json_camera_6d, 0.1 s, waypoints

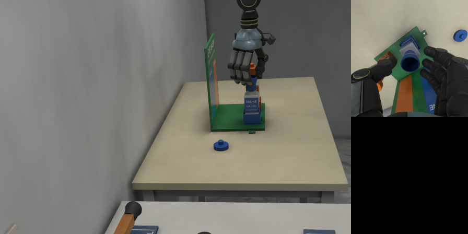R 272 -146 1627, 10 93 36, -75 31 -59, 58, tips 0 -41 175, 30 39 178, 0 40 178, -30 39 178. Base. Camera 1465, -10 -93 -36
{"arm": {"position": [0.272, -0.146, 1.627], "rotation": [0.654, 0.211, -0.727, -0.750, 0.308, -0.586], "gripper": 0.058, "thumb": [0.000, -0.041, 0.175], "index": [0.030, 0.039, 0.178], "middle": [0.000, 0.040, 0.178], "ring": [-0.030, 0.039, 0.178]}, "base": [0.000, 0.000, 0.000]}

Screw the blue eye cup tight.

{"arm": {"position": [0.270, -0.147, 1.629], "rotation": [0.965, -0.004, -0.262, -0.242, 0.375, -0.895], "gripper": 0.058, "thumb": [0.000, -0.042, 0.175], "index": [0.030, 0.039, 0.178], "middle": [0.000, 0.040, 0.178], "ring": [-0.030, 0.039, 0.178]}, "base": [0.000, 0.000, 0.000]}
